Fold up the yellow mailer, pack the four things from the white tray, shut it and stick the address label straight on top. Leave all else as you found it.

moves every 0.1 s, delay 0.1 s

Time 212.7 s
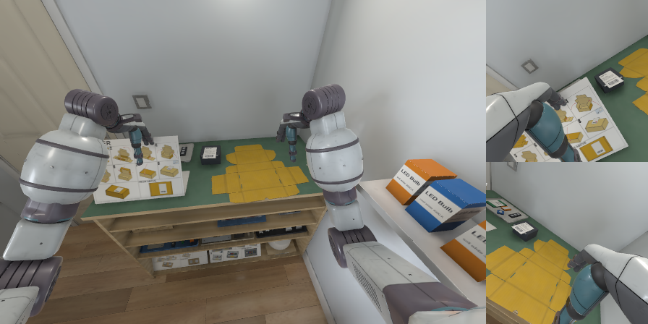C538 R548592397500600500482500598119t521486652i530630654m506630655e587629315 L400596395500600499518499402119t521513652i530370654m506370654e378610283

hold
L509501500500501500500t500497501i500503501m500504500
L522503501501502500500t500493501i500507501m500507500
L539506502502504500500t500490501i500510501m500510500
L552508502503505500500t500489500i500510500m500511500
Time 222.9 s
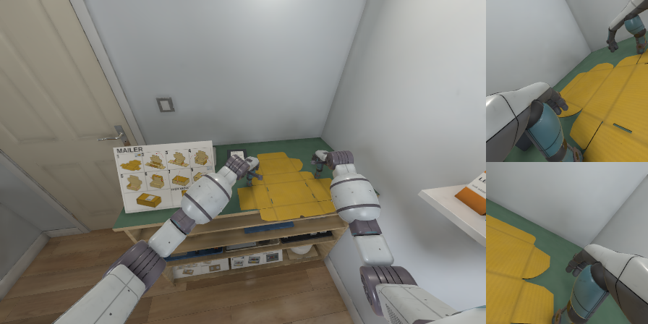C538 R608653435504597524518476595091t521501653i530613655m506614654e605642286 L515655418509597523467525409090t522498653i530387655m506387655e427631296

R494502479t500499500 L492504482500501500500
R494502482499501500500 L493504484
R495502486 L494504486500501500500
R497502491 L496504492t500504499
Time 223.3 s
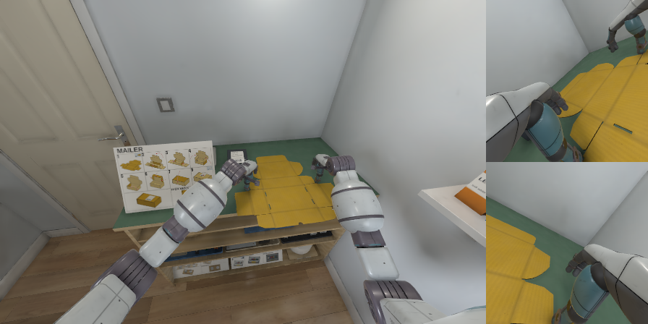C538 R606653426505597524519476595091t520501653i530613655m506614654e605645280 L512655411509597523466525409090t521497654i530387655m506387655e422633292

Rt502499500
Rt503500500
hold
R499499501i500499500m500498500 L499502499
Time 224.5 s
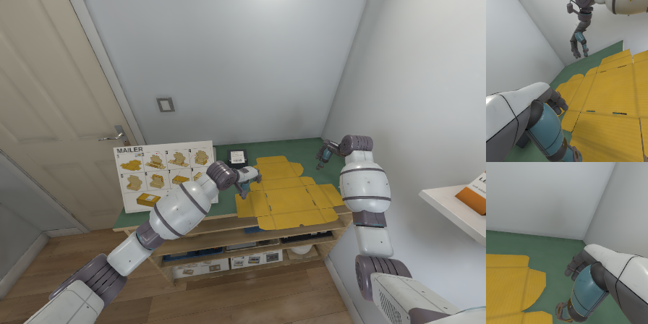C538 R607634431466593512538502592060t521517653i530598655m506598655e601636299 L512649384513598517432521430091t521498654i530387655m506387655e402628286

R504491508495506515500t500506500i500496500m500498500 L500506444496527501500
Rt500501500i500499500m500499500 L499505451496523501500
Rt500502500i500498500 L500503470497515500500
Ri500501500 L500502489498506500500
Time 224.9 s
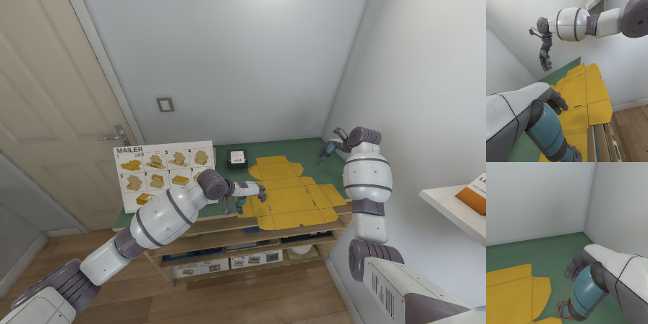C538 R607631433454588510542512590056t521520653i530596655m506597655e600634304 L512650365515598510413518454090t521498654i530387655m506387655e392624283

L501501499
hold
hold
hold
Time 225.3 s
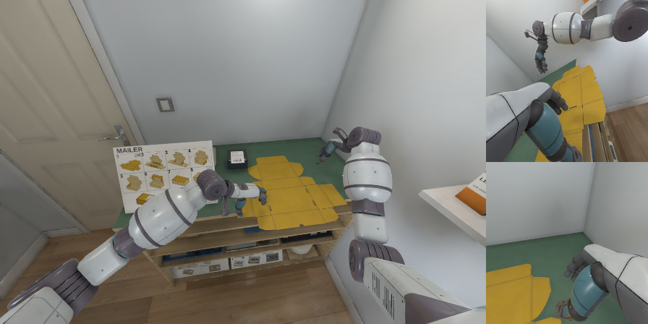C538 R607632432455589510542511590056t521520653i530596655m506597655e599634303 L512651365515598508413518454090t521498654i530387655m506387655e392624283

Lt506497501i500496499m500499500
Lt540474499i502479495m500487501
Lt566443484i504460485m500462497
Lt562416460i506453476m500446487
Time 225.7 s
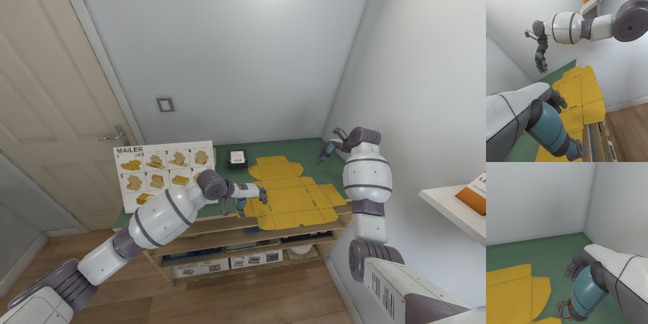C538 R607632433455589510542511590056t521520653i530596655m506597655e599634303 L512651365516598508413518454086t562473653i532365649m506370656e392624283

Lt521407444i505463476m500447477
Lt485427452i503480484m500463476
Lt476459472i502490490
Lt485486492i501493492m501492491
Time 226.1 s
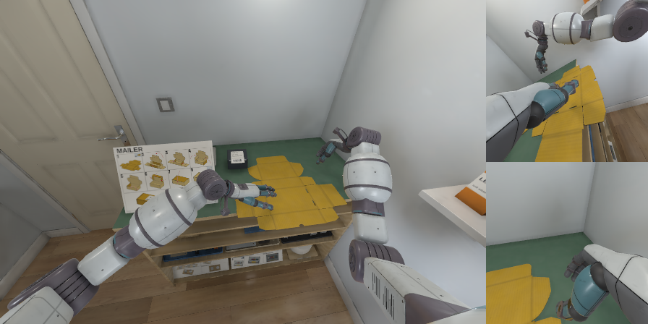C538 R607632433455589510542511590056t521520653i530596655m506597655e599634303 L512650365516598508413518454035t580375592i537328625m506314629e392624283

Lt492497501
R500502501498501504500 L504503496500501500500t498500501
R501505504496504510500 L510508489500503500500t497499500
R501509508494506517500 L519514480500506500500t499499499
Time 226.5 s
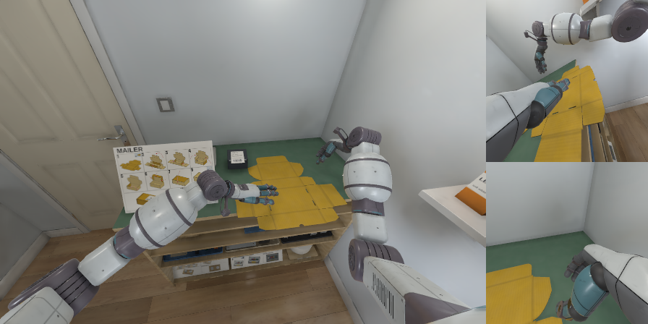C538 R607632433450586509543516589056t521520653i530596655m506597655e599633305 L514652363516598508412518456035t573372592i537323619m507311625e393625283

R501513510492508524500 L526519474500508500500
R501515512491510528500 L529523470500509500500
R502516511490510529500 L529526470500508500500
R500516511490510529500 L524528475500507500500
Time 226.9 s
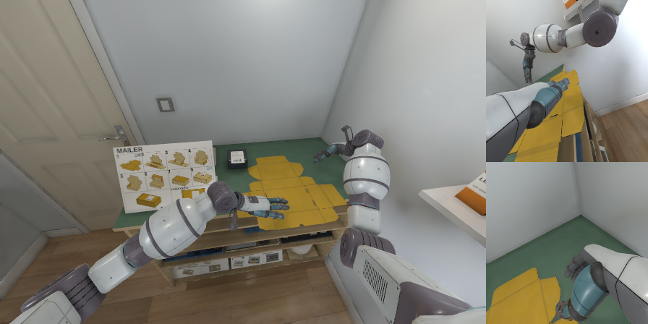C538 R606637437422563507542543579056t521520653i530596655m506597655e594629312 L525661351516598506407518466035t573372592i537323619m507311625e398629281

R499517510491510528500 L516530482500505500500
R499521509492509524500 L509528490
R499525507493507518500 L504523496
R499520504496504511500 L501520499
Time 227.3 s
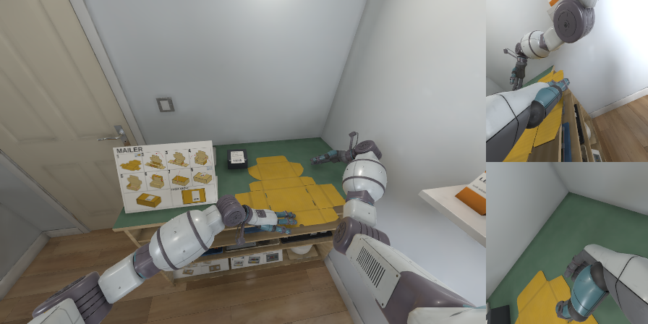C538 R605644441406533512531566568056t521520653i530596655m506597655e592625317 L530672346517598506406517471035t573372592i537323619m507310625e401634278

R499512501 L499520500
R500503500500501500500 L499517500m499500501
hold
Lm500502503
